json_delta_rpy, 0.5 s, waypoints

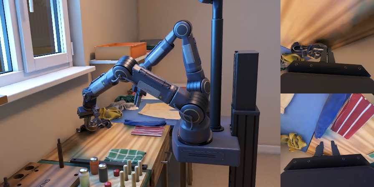R 429 -199 912, 26 0 -97, -55 82 -15, 25. L 669 3 844, 33 -33 -88, 70 72 0, 2. Base. Camera -9 1355 1353, 25 -94 -23, -97 -25 -4

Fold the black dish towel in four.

{"right": {"position": {"x": 0.1, "y": 0.2, "z": -0.1}}, "left": {"position": {"x": -34.6, "y": 45.1, "z": 20.1}, "rotation": {"roll": 0.3, "pitch": 0.0, "yaw": -5.7}, "grip": 0.05}, "base": {"forward": -0.2, "left": 0.0, "turn_left": 0.0}}
